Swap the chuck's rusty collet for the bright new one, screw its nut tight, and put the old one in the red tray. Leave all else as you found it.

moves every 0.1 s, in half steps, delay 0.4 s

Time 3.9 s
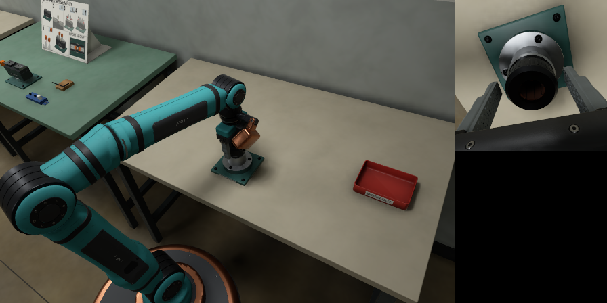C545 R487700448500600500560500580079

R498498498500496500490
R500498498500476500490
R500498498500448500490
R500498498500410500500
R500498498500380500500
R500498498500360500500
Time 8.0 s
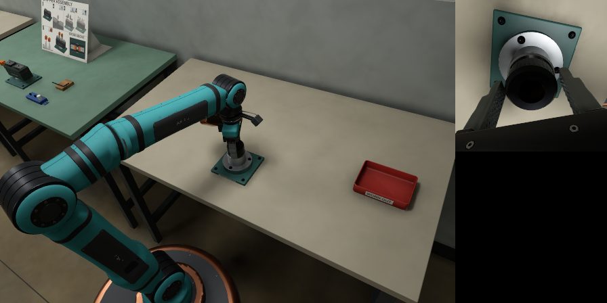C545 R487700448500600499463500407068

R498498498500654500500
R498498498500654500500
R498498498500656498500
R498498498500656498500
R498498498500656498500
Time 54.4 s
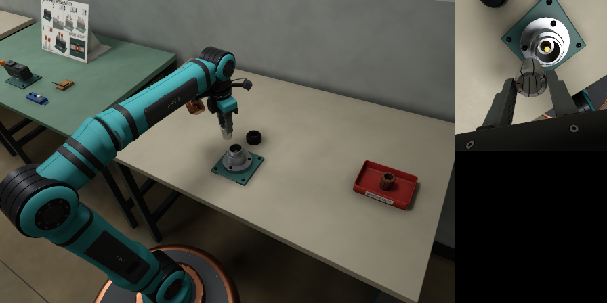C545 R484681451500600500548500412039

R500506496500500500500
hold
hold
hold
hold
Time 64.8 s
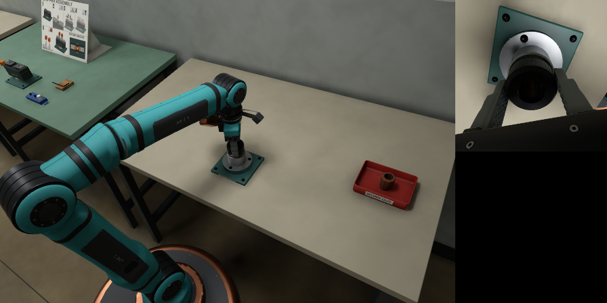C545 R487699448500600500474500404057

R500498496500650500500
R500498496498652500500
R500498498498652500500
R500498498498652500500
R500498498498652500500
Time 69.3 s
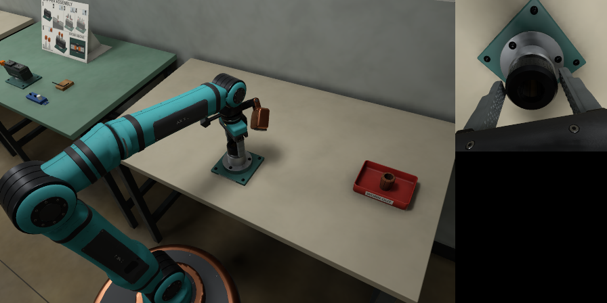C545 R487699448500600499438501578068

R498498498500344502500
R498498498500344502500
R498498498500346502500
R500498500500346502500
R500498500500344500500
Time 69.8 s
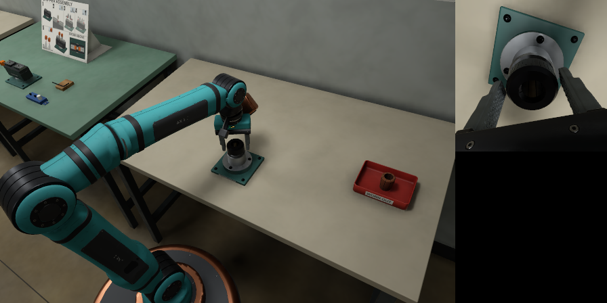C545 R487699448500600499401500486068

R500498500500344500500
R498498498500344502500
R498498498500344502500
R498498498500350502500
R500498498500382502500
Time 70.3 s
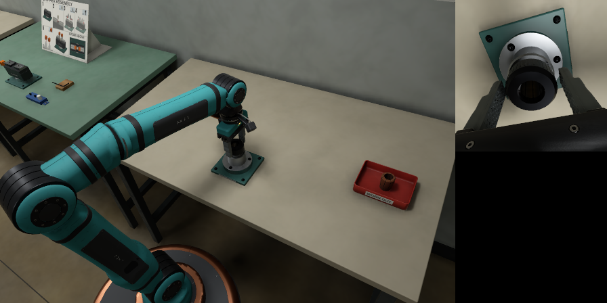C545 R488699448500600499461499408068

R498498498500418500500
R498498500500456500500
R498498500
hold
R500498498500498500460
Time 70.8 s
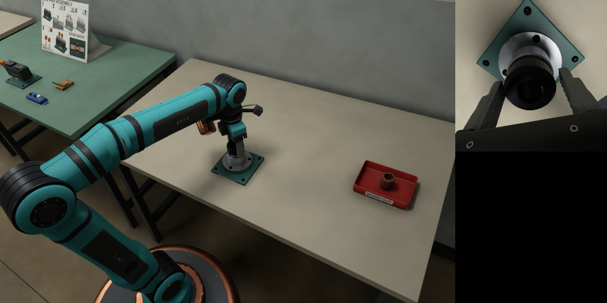C545 R487699448500600499547500412068

R500498498500500500460
R500498496500500500460
R500498496500500500490
R500498496500500500490
R500498496500500500490
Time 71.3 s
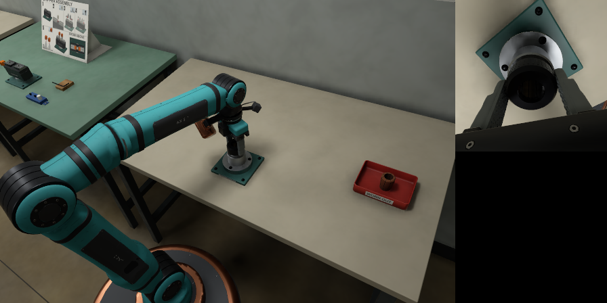C545 R487699448500600500555500416057

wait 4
R500498496500546500500
R500498496500594500500
R500498496500634500500
R500498496500650500500
R500498496500656498500
R500498496500658498500
R500498496498658498500
R500498496498658498500
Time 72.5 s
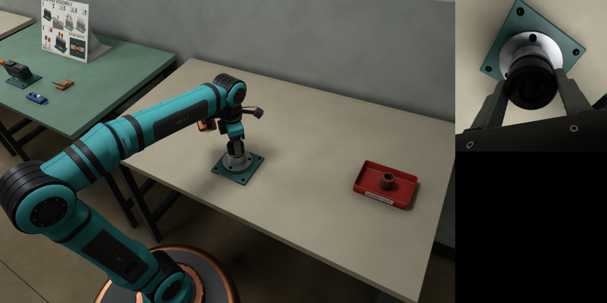C545 R487699448500600500503500400057

R500498496498658498500
R500498498498658500500
R500498498500658500500
R500498498500658500500
R500498498498658500500
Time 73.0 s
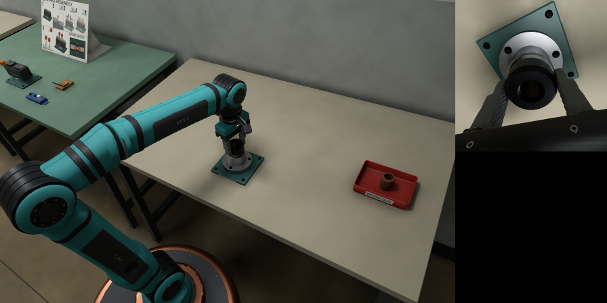C545 R487699448500600500416500446057

R500498498498658500500
R500498498498658500500
R500498498498658498500
R500498498498658498500
R500498496498658498500
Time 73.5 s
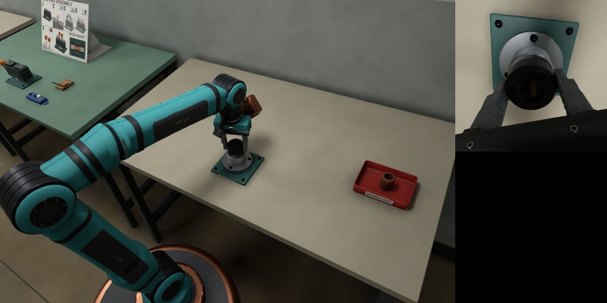C545 R487699448500600500411500545057

R500498496498658498500
R500498496498658498500
R500498496498658498500
R500498496498658500500
R500498496498658500500
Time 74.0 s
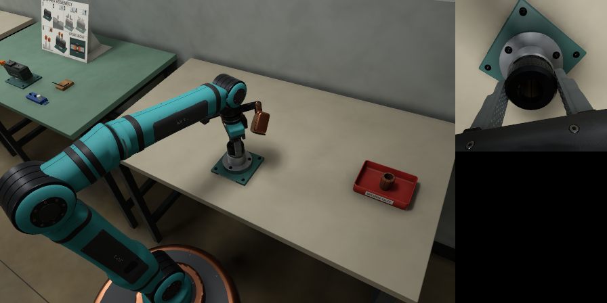C545 R487699448499600500493500600057

R500498496498658500500
R500498496498658500500
R500498496498658500500
R500498496498658500500
R500498496498652500500
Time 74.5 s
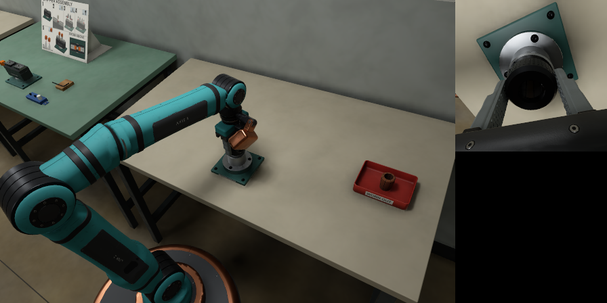C545 R487699448500600500582500557057

R500498496500620500500
R500498496500580500511
hold
R500498498500518500500
hold
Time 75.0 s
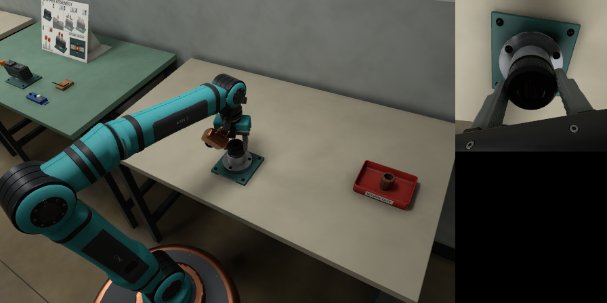C545 R487699448500600499592500462057

hold
hold
hold
R498498498500454500500
R498498498500408500500
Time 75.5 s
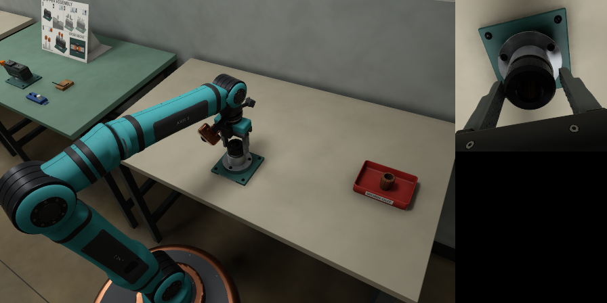C545 R488699448500600499584500446068

R498498498500368500500
R498498498500352500500
R498498500500346500500
R498498500500344500500
R500498500500344500500
R500498498500344500500
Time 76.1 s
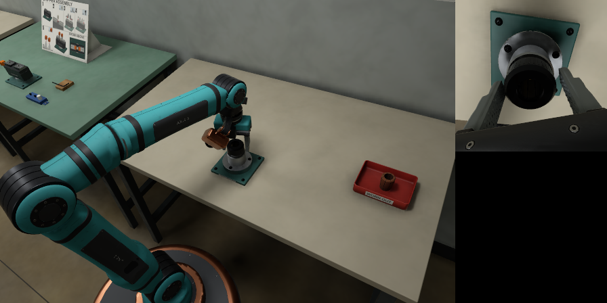C545 R487699448500600499600500497068

R500498498500344500500
R498498498500344500500
R498498498500344500500
R498498498500344500500
R498498498500344500500
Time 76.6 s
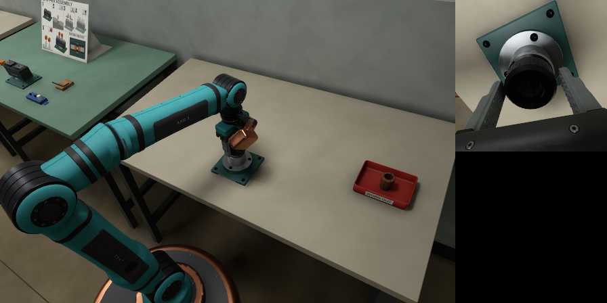C545 R488699448500600499553501585068

R498498498500346502500
R498498498502346502500
R500498498502344502500
R500498500502344500500
R498498500502344500500
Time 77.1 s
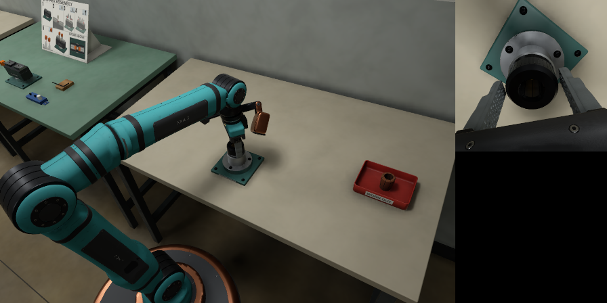C545 R487699448500600499455501589068

R498498500500344500500
R498498498500344502500
R500498498500344502500
R500498498500344502500
R500498498500344502500
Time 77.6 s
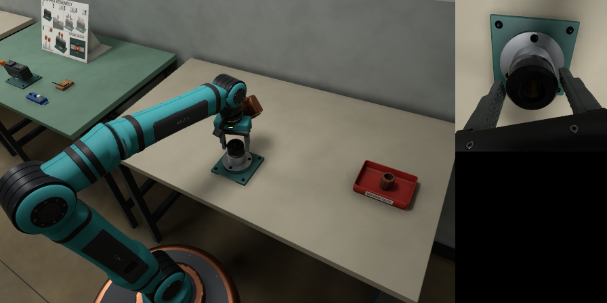C545 R487699448500600500400500507068

R498498498500344500500
R498498498500344500500
R498498500500344502500
R498498500500344502500
R500498500500350502500
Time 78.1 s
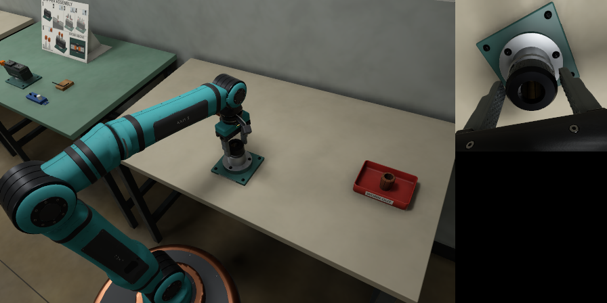C545 R488699448500600499443499418068

R500498498500382502500
R498498498500420500500
R498498498500456500500
hold
hold
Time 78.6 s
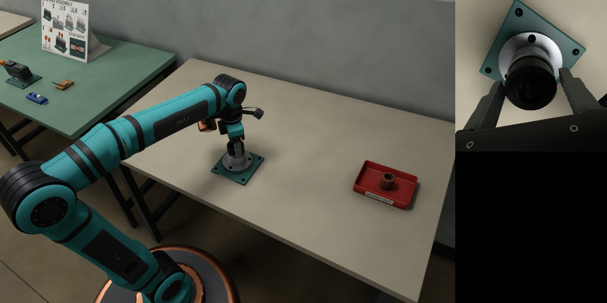C545 R487699448500600500538500407068

R500498500500498500460
R500498500500500500460
R500498498500500500460
R500498498500502500490
R500498498500502500490
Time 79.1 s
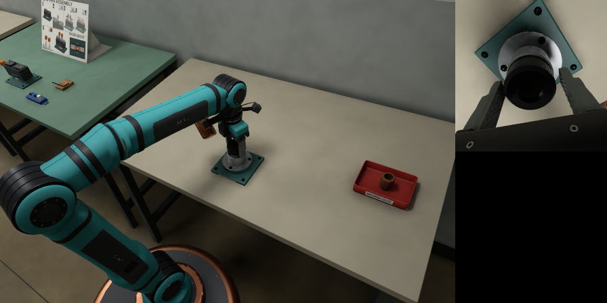C545 R487699448500600500555500416059

R500498498500502500490
hold
R500498496500500500500
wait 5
R500498496500546500500
R500498496500592500500
R500498496500632498500
R500498496500650498500
R500498496500656498500
R500498496498658498500
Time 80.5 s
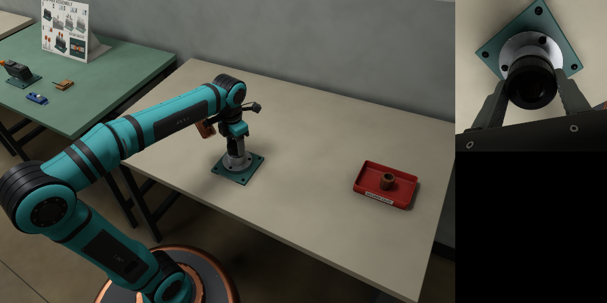C545 R487699448500600500547500412057

R500498496498658498500
R500498496498658498500
R500498496498658498500
R500498496498658500500
R500498496498658500500
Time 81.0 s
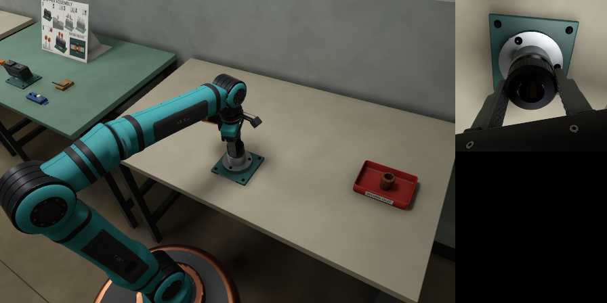C545 R487699448500600500454500411057

R500498496500658500500
R500498496500658498500
R500498496498658498500
R500498496498658500500
R500498496498660500500
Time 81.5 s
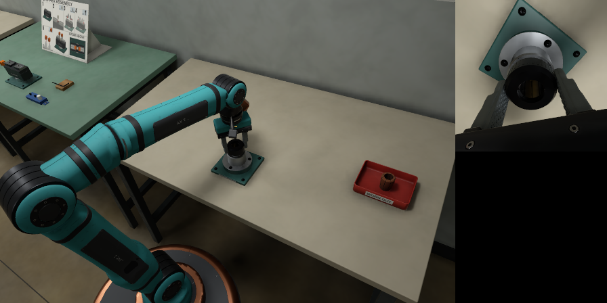C545 R487699448500600500400500494057

R500498496498660500500
R500498496498658500500
R500498496498658500500
R500498496498658500500
R500498496498658500500
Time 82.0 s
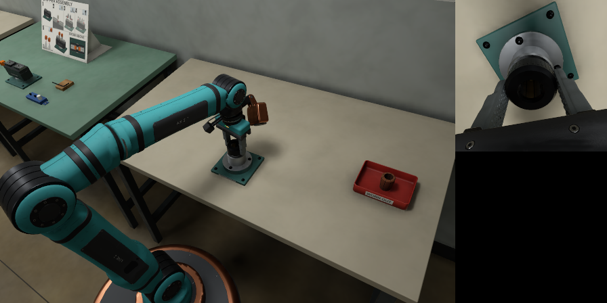C545 R487700448500600500444500583057

R500498496498658500500
R500498496498658500500
R500498496498658500500
R500498496498658500500
R500498496498658500500
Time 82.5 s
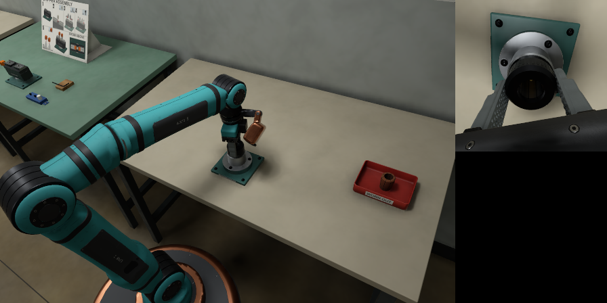C545 R487700448500600500543500590057

R500498496498660500500
R500498496498652500500
R500498496500620500500
R500498496500580500511
hold
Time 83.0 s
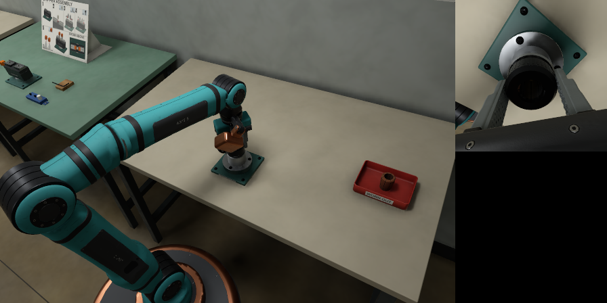C545 R487700448500600500600500509057

hold
hold
hold
hold
R498498500500458500500
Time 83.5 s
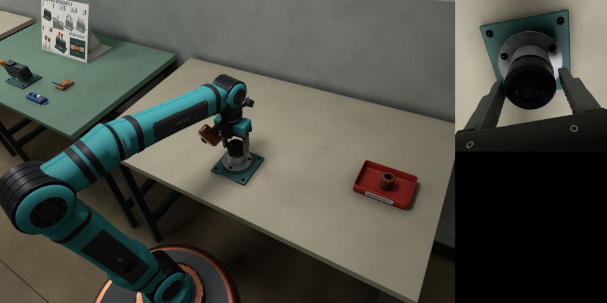C545 R487700448500600500585500447068

R498498500500414500500
R498498500500374500500
R500498498500358500500
R500498498500352500500
R500498498500352500500
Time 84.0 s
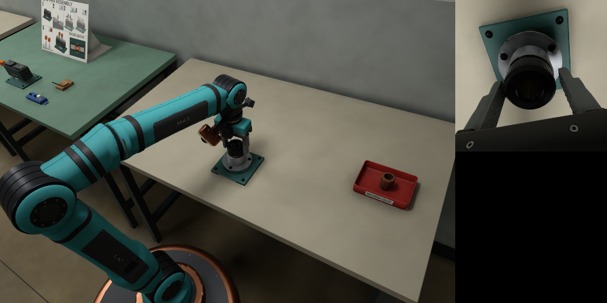C545 R487700448500600500591500460068

R498498498500352500500
R498498500500352500500
R498498500500352500500
R498498500500350500500
R498498498500350500500
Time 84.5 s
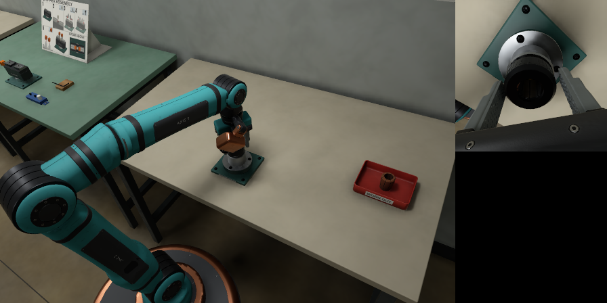C545 R488700448500600499586501551068

R498498498500350500500
R498498498502352500500
R498498498502358500500
R500498498502386500500
R500498498500422500500
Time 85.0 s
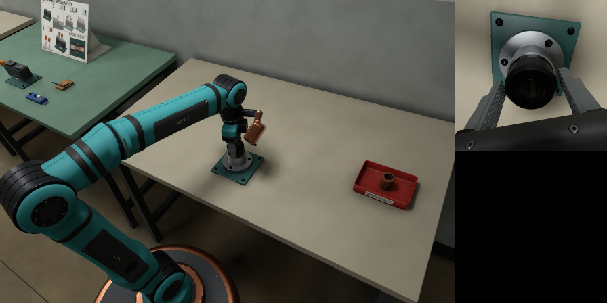C545 R487700448500600499504501600068

R500498498500458500500
hold
hold
R498498500500498500460
R498498500500500500460
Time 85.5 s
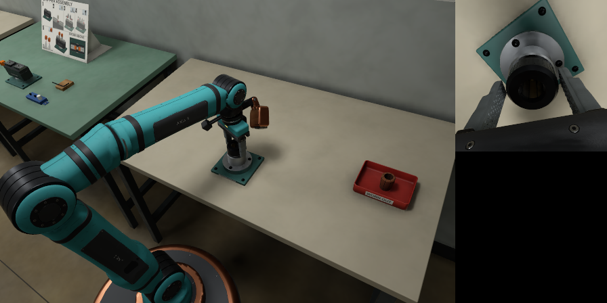C545 R488700448500600499438501579068

R500498498500500500460
R500498496500500500490
R500498496500500500490
R500498496500500500490
hold
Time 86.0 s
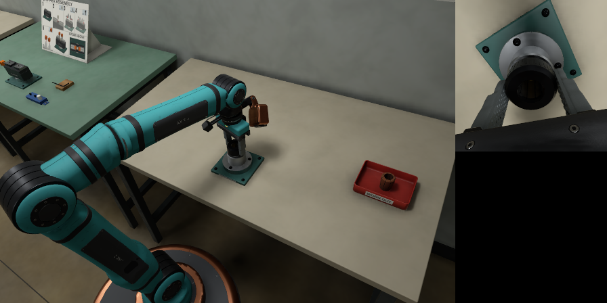C545 R487700448500600499436500576057

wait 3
R500498496500542500500
R500498496500584500500
R500498496500620500500
R500498496500636500500
R500498496500640498500
R500498496500642498500
R500498496500644498500
R500498496498644498500
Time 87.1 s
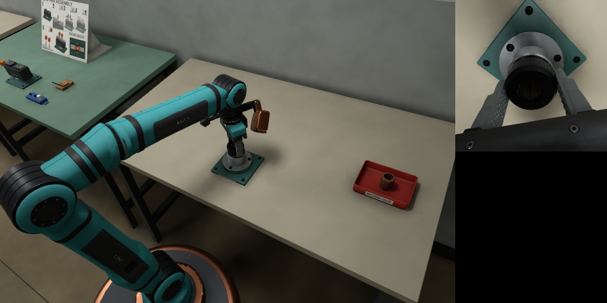C545 R487700448500600500479500598057

R500498496498644498500
R500498496498644498500
R500498496498644500500
R500498496500640500500
R500498498500618500500
